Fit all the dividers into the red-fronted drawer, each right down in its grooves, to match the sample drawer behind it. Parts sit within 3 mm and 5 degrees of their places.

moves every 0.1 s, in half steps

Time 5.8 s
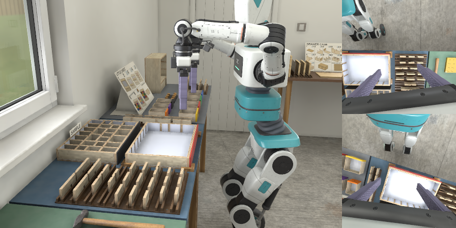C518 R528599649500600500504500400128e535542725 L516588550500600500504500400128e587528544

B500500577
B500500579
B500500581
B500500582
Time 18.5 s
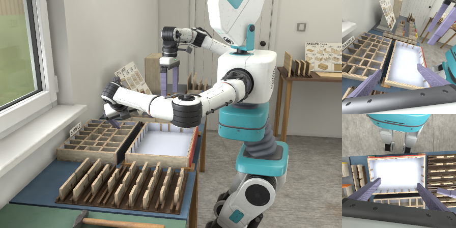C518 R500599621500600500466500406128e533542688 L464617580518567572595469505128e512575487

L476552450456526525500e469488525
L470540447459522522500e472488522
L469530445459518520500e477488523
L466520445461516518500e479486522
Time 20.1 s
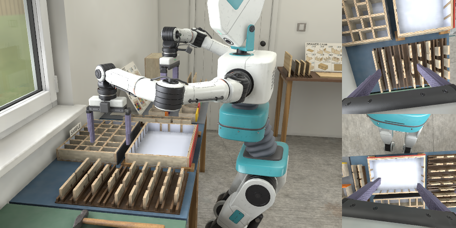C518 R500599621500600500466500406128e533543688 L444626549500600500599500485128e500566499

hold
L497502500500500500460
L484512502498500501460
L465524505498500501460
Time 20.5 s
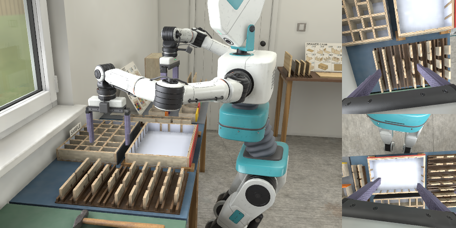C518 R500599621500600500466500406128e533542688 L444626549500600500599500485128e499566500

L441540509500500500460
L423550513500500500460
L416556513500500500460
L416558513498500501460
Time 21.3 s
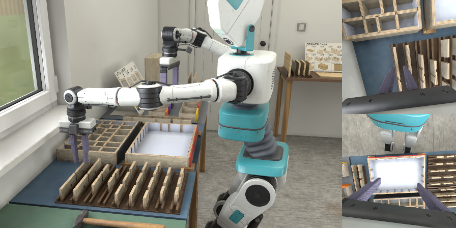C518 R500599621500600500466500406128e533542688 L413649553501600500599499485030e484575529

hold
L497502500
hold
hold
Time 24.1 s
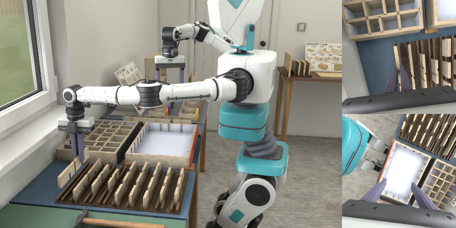C518 R500599621500600500400500499084e536535687 L412646553500600500599500485009e484574530

R500498500498600501460 L500456500
R500498500500602500460e517470492 L500454500
R500500500500602500478 L503458500499500498500
R500500500500602500500 L518468501499496493500
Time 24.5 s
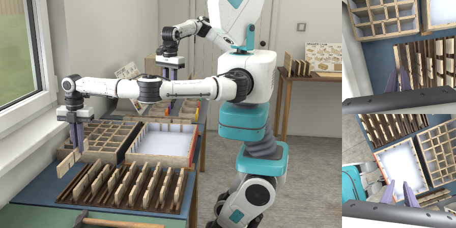C518 R500599621500600500429500570030e540529685 L413636553501600500599499486009e484569530

R500500500500602500500 L537478504498490488500
R500500500500600500500e519468485 L562492510498484481500
R500500500500600500500 L582502516497478474500
R500500500500602500500 L590504523499476470500
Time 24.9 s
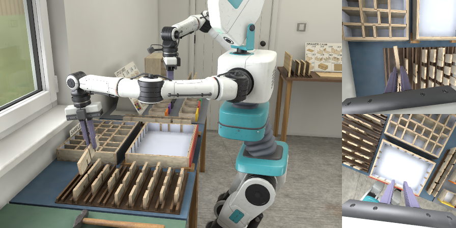C518 R500599621500600500499500600030e543523682 L428635556516599499599484500009e485568526

R500502500498594501500 L590502530502476470500
R497508500491558502500 L590498536502474470500
R493518501484520505500 L586494541504474469500
R487528503476502509500 L583490549506476469500
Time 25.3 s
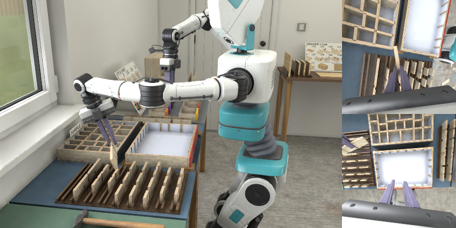C518 R499601621498600494535507594030e546520684 L444634563534594506592465516009e486571522

R482532504469498512500 L579488555506476469500
R481528502464500513500 L576484560508474471500
R482522504464500513500 L572480565509474473500
R484516505466500515500e523540574 L566476567510476471500
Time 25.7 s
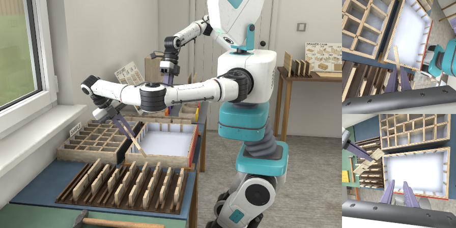C518 R495608622488593465532537587030e548528701 L463630578552583521577444531009e487573519

R483512508466500515500e527544573 L562474571513476472500e502508493
R484506512464500513500e530554573 L554472574514474473500
R487500516464500513500 L548468577514474473500
R488494517464500513500 L541464577516474475500
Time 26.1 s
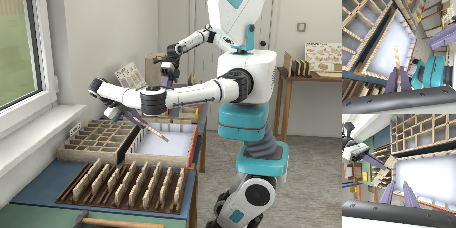C518 R492609625479578442527562574030e555540717 L474624595562568539557426537009e488576518

R489490519464500513500 L535462579517474476500
R490484523464500513500 L528462580518474475500
R492480529466500515500 L522458579520474477500
R495478535466500515500 L515456577521474478500
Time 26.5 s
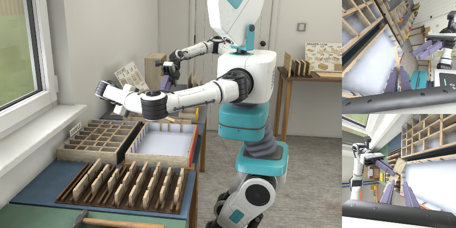C518 R490605630472557423520582554030e564557730 L480615612563550560536413535009e489580517

R497474538464498513500 L509454575522474480500
R496470544464498513500 L503454574522476480500
R499468550464500513500 L498454571522476483500e501512502
R502466554464500513500 L492450567523474484500
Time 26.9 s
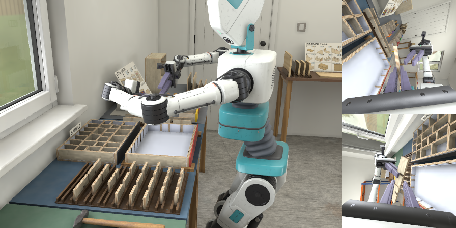C518 R489598641468532411511595530030e576574736 L480604629556530578517405525009e489583517

R503464559464500513500 L487450561525474483500
R504462563464500513500 L481450556526474484500
R506462562467500513500 L478450553526474487500
R499472531476500511500 L479454545523476490500
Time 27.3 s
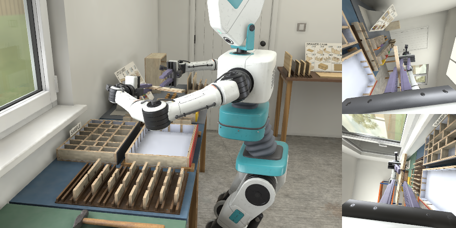C518 R490591653465508406503600507030e585584738 L477594640543511590505401510009e490588517

R491484495485500507500 L481460533521480491500
R488492472 L485476517513488494500
R488496469
R492500481 L500498500
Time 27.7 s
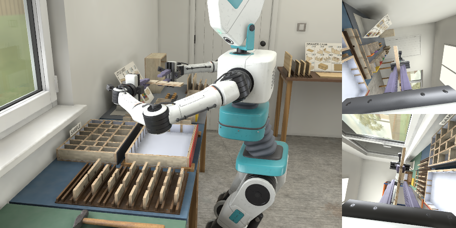C518 R487589649466500406500600500030e582587737 L474589644534500594500400500009e491591517

hold
hold
R500500500
R500500497 L500500500
R497500492
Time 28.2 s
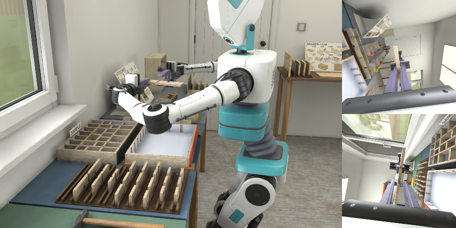C518 R487589649465500406500600500030e582587737 L474589644535500594500400500009e491591517

R493500485
R489500473
R485500466
R488500472
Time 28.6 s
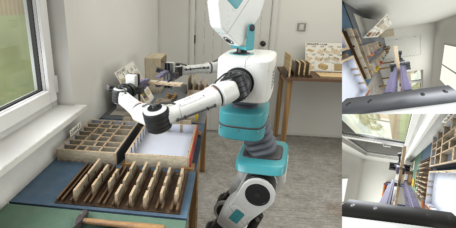C518 R485589644465500406500600500030e578588735 L474589644535500594500400500009e491591517

R492500481
R497500490
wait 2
R500500500500500500470
hold
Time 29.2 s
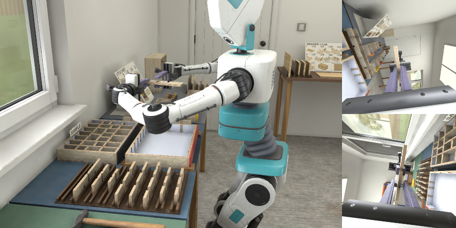C518 R484589641465500406500600500030e576588735 L474589644535500594500400500009e491591517

hold
hold
hold
hold
hold
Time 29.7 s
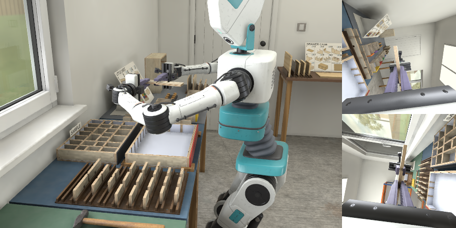C518 R484589641466500406500600500009e576588735 L474589644535500594500400500009e491591517

hold
L500500500500500500521
hold
hold
hold
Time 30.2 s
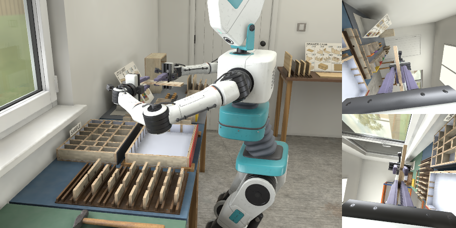C518 R484589641466500406500600500009e576588735 L474589644535500594500400500030e491591517

hold
hold
L492500481
L486500463
Re500512497 L489500470
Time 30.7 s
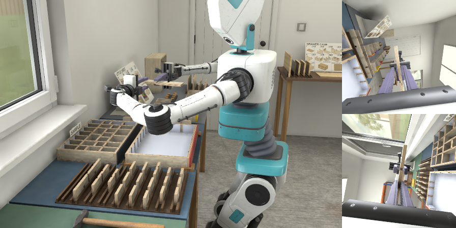C518 R484589641465501406500600501009e576588735 L472589639534500594500400500030e492591515

Re502532493
Re503540490
Re500542487
Re499542486
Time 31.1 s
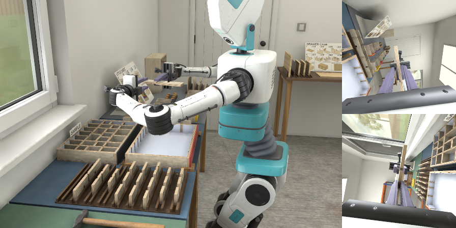C518 R484589641466501406500600501009e576596733 L472589639535500594500400500030e492591514

Re499544483
Re499546480
R500502497e497542480 L497500492
R500512484504498499500e490520487 L484502457
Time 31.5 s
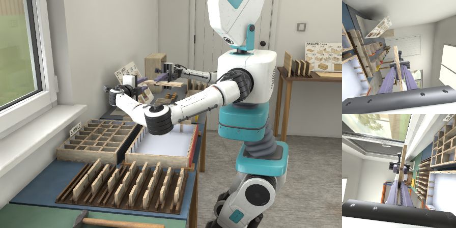C518 R484590640466501406500600501009e576605729 L471589637535500594500400500030e492591514

R498526468512498496500e483496495 L469502420
R499546447524498491500e470478498 L476508412497504502500
R499562434531496488500 L490520423491510505500
R502568435533496487500 L511538443485516507500
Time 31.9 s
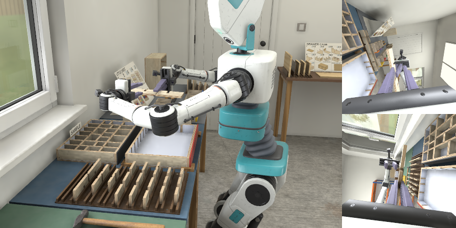C518 R484599630469518407506598517009e570602728 L467591621537504593502400504030e496588506

R503568439534496488500 L528552455477522510500
R505566445535496490500 L532554457474524513500
R504562451535496490500 L530556451476524514500
R505560455534496488500 L525556447478526515500
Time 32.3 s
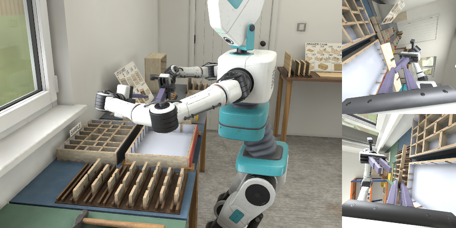C518 R485615616475547415513588545009e558593724 L474604609552526581514403521030e496586505

R507558461534496488500 L522554444477526516500e492484506
R509554467535496490500 L518552442478524517500e494482502
R508550471537496491500 L511552437478524517500
R508548475535496490500 L505550435479524519500
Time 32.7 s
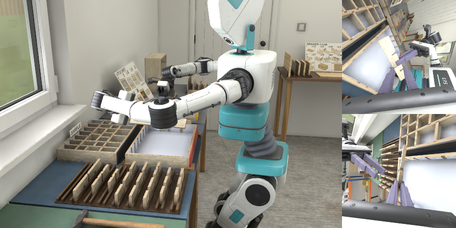C518 R487626609481567428517574565009e545585716 L478615597561543567529410532030e496583505

R508544478535496490500 L499548434481524521500
R509538483535496493500 L495546433481526521500
R510532487535496493500 L489546432482526522500
R508528491534496491500 L482544432485524522500
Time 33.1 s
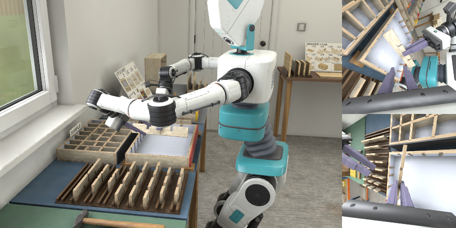C518 R489636605489587452519550585009e535576704 L476626580563563545552423536030e495581506

R507524492534496491500 L476540432485524522500
R508518494535494493500 L469538432485524522500
R508514497535494493500 L465536436486524524500
R506508501535496493500 L459534438487524526500
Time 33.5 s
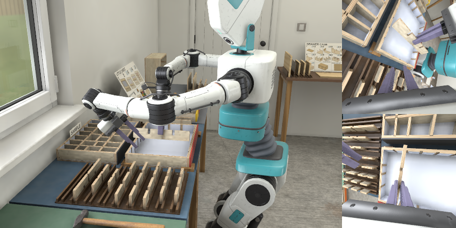C518 R490639604495596473518527595009e527569689 L470634567558576529568435534030e494580507

R504502502536496494500 L454532439488524527500
R501502502532496495500 L450528443490524526500e497484502
R501506502525496496500 L445524447491524527500
R501518502514498499500 L439522452491524527500
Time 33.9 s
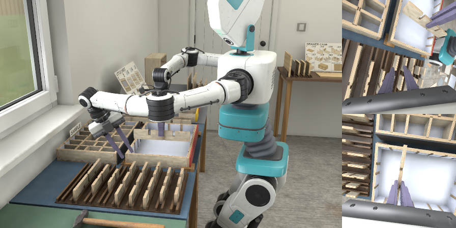C518 R491641604500600497515503599009e524565673 L459640554545588513585453524030e493577507

R501526502506500501500 L437520456494524528500
R500522500 L433516461497524528500
L430512466497524528500
L428510473497524528500
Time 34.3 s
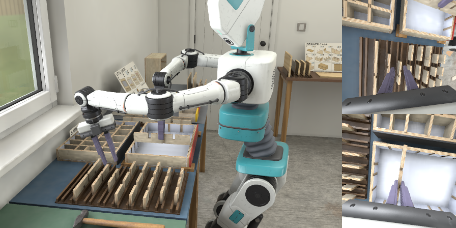C518 R491645604500600499515501599009e523566672 L443644544525597502597475506030e493576508

L427508479498524527500
L425504483500524528500
R500500500 L427502489502522529500
L444510494502518522500
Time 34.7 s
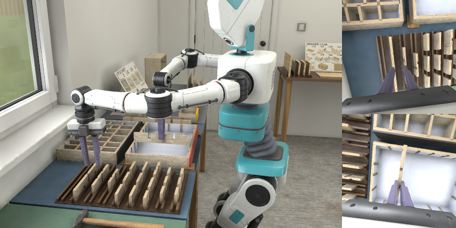C518 R491645604500600499515501599009e523566672 L427645540505600500599495488030e492576510

L462520497501512514500
L480524501
L496522501
L502514499500500503500
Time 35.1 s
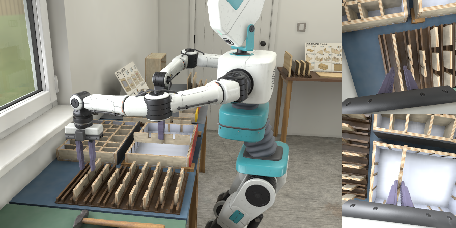C518 R491645604500600499515501599009e523566672 L423650540501600500599499485030e491578511

hold
L500500500500500500500
hold
hold
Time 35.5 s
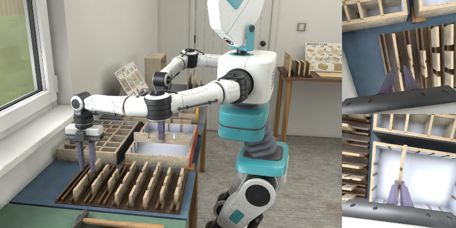C518 R491645604500600499515501599009e523566672 L423650540500600500599500484030e492578510

R500504500
R500510500
R498516501
R500518500500498500500
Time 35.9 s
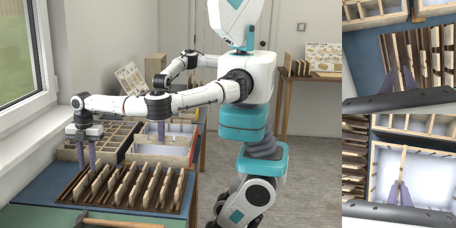C518 R491647605500600499515501599009e523567672 L423650540500600500599500484030e492578510

R500512500
R500504500500500500500
hold
hold
R500520500
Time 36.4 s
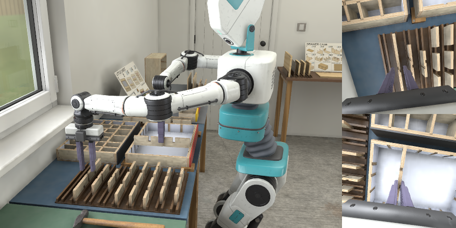C518 R491649604500600499515501599009e523568672 L423650540500600500599500485030e492578510

R500538500
R500546500
R499540498
R500524500
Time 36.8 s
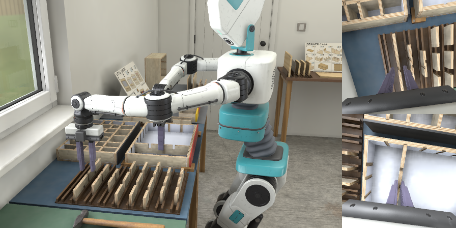C518 R491658604500600500515500599009e523573670 L423650540500600500599500485030e492578510

R500508500
hold
hold
R502502499500500500521
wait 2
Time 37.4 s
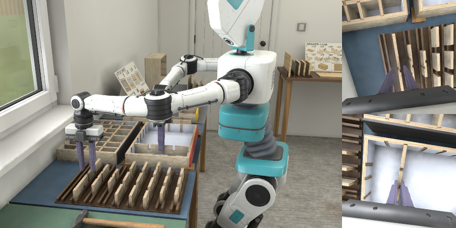C518 R491658604500600500515501599009e523573671 L423650540500600500599500485030e492578510

hold
hold
R500500500
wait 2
R500478500
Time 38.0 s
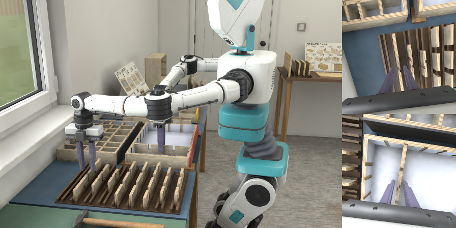C518 R491659604500600499515501599030e523574671 L423650540500600500599500485030e492578510

R498456504
R497450525502500499500
R497456551
R494472579
